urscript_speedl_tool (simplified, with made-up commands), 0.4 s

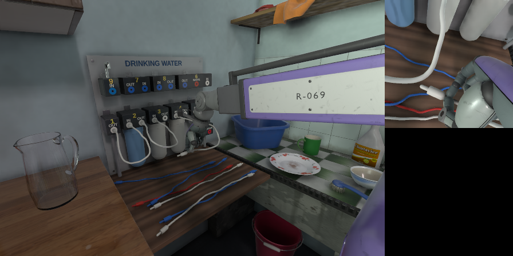R -23 318 648, -17 92 -34, -21 31 93, 0, tips 18 39 104, 20 52 103, 7 33 70, -8 29 64, -17 31 56. Base. Camera 462, -1 31 95, 100 3 0

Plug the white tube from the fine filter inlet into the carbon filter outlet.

speedl(in_tool([0.058, 0.086, -0.148, -0.36, 0.18, 0.90]), a=5)
rq_move(255)
set_thumb([0.003, 0.008, -0.008])
set_index([0.002, -0.006, -0.008])
set_middle([0.000, 0.000, 0.000])
set_ring([0.000, 0.000, 0.000])
set_little([0.000, 0.000, 0.000])
set_base([0.000, 0.000, 0.000])
